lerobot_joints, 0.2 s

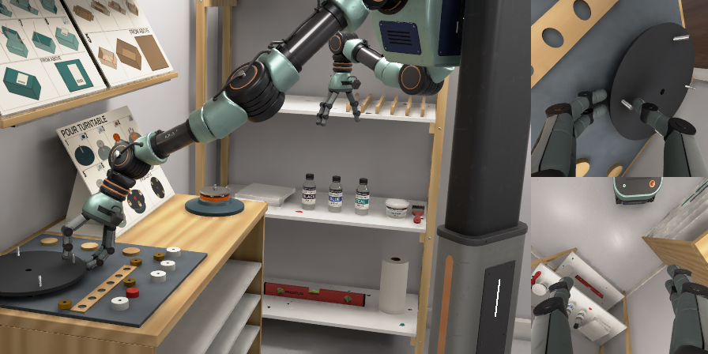R joints 37 -7 72 -6 -109 -88, 594 -180 227, 0 0 -100, 0 100 0, 126, tips 0 -75 146, 12 74 147, -12 74 147. L joints 6 45 40 22 -45 -113, 334 770 39, 4 50 -86, 7 86 50, 35, tips 0 27 145, 12 -26 147, -12 -26 147. Torso joints 936. Base. Camera -1060 1290 595, 79 -57 -25, -58 -82 3
{"right_j1.pos": 36.6, "right_j2.pos": -7.2, "right_j3.pos": 72.3, "right_j4.pos": -6.1, "right_j5.pos": -108.9, "right_j6.pos": -87.8, "right_grip.pos": 100, "right_thumb_x.pos": 0.0, "right_thumb_y.pos": -74.9, "right_thumb_z.pos": 145.6, "right_index_x.pos": 11.5, "right_index_y.pos": 73.6, "right_index_z.pos": 146.7, "right_middle_x.pos": -11.5, "right_middle_y.pos": 73.6, "right_middle_z.pos": 146.7, "left_j1.pos": 5.9, "left_j2.pos": 45.4, "left_j3.pos": 40.5, "left_j4.pos": 21.6, "left_j5.pos": -45.3, "left_j6.pos": -113.2, "left_grip.pos": 28, "left_thumb_x.pos": 0.0, "left_thumb_y.pos": 26.9, "left_thumb_z.pos": 145.4, "left_index_x.pos": 11.5, "left_index_y.pos": -25.5, "left_index_z.pos": 146.8, "left_middle_x.pos": -11.5, "left_middle_y.pos": -25.6, "left_middle_z.pos": 146.6, "t1.pos": 936.4, "forward.pos": 0.0, "left.pos": 0.0, "turn_left.pos": 0.0}

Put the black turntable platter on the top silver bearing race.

{"right_j1.pos": 36.6, "right_j2.pos": -7.2, "right_j3.pos": 72.3, "right_j4.pos": -6.1, "right_j5.pos": -108.9, "right_j6.pos": -87.8, "right_grip.pos": 100, "right_thumb_x.pos": 0.0, "right_thumb_y.pos": -74.9, "right_thumb_z.pos": 145.6, "right_index_x.pos": 11.5, "right_index_y.pos": 73.6, "right_index_z.pos": 146.8, "right_middle_x.pos": -11.5, "right_middle_y.pos": 73.6, "right_middle_z.pos": 146.8, "left_j1.pos": 5.9, "left_j2.pos": 45.4, "left_j3.pos": 40.5, "left_j4.pos": 21.6, "left_j5.pos": -45.3, "left_j6.pos": -113.2, "left_grip.pos": 20, "left_thumb_x.pos": 0.0, "left_thumb_y.pos": 21.9, "left_thumb_z.pos": 145.4, "left_index_x.pos": 11.5, "left_index_y.pos": -20.5, "left_index_z.pos": 146.8, "left_middle_x.pos": -11.5, "left_middle_y.pos": -20.6, "left_middle_z.pos": 146.6, "t1.pos": 936.4, "forward.pos": 0.0, "left.pos": 0.0, "turn_left.pos": 0.0}
